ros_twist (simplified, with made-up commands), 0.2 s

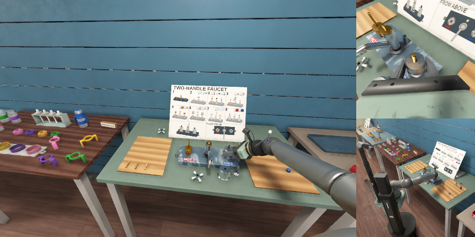R 287 -475 69, 77 7 -64, 9 -100 0, 51. Base. Camera 4 94 595, 68 -54 -49, -62 -79 0

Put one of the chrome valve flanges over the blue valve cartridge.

twist: {linear: {x: 0.000, y: 0.001, z: -0.036}, angular: {x: 0.00, y: 0.00, z: 0.00}}
gripper: {position: 0.048}
cmd_vel: {linear: {x: 0.000, y: 0.000}, angular: {z: 0.00}}
